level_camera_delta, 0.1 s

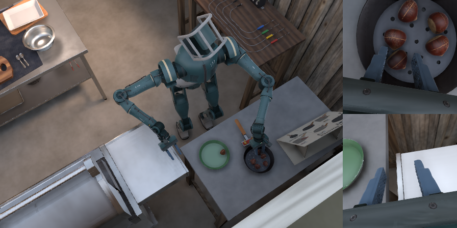R -80 1832 555, 48 58 -66, -81 1 -59, 46. L 448 1911 594, 18 90 -40, -91 0 -41, 40. Base. Camera 2849, -5 91 41, 100 6 0

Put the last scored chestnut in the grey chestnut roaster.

R500500500 L485459500496506500509 B500500500
